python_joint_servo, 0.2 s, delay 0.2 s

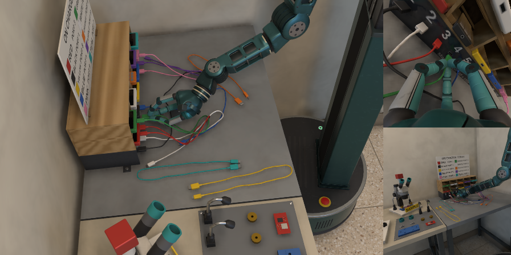R joints -26 7 63 73 -28 4, 548 251 42, 92 22 -32, 32 -90 30, 2, tips 0 -8 153, 8 5 153, -9 5 153. Torso joints 720. Base. Camera 245 1081 1058, 13 -61 -78, -99 -14 -6
arm.servo_j([-0.454, 0.122, 1.095, 1.269, -0.495, 0.064])
arm.gripper.move(0.002)
arm.move_thumb(0.000, -0.008, 0.153)
arm.move_index(0.008, 0.005, 0.153)
arm.move_middle(-0.009, 0.005, 0.153)
torso.move(0.720)
base.move(0.000, 0.000, 0.000)

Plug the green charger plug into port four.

arm.servo_j([-0.447, 0.138, 1.073, 1.282, -0.506, 0.043])
arm.gripper.move(0.000)
arm.move_thumb(0.000, -0.001, 0.149)
arm.move_index(0.007, 0.004, 0.152)
arm.move_middle(0.000, -0.001, 0.147)
